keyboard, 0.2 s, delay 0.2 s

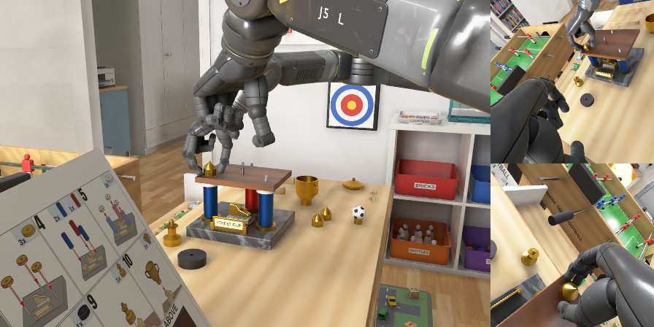R -74 241 894, 0 100 1, -100 1 -8, 29, tips 15 25 124, 23 69 125, 6 69 125, -10 40 65, -21 39 59. L 1 125 580, 12 99 8, 53 0 -85, 28, tips 16 -17 107, 16 -76 108, 6 -44 74, -10 -40 66, -21 -39 60. Base. Camera 1125, 0 25 97, 100 0 0

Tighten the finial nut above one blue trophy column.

R> r1 q18 L> x1
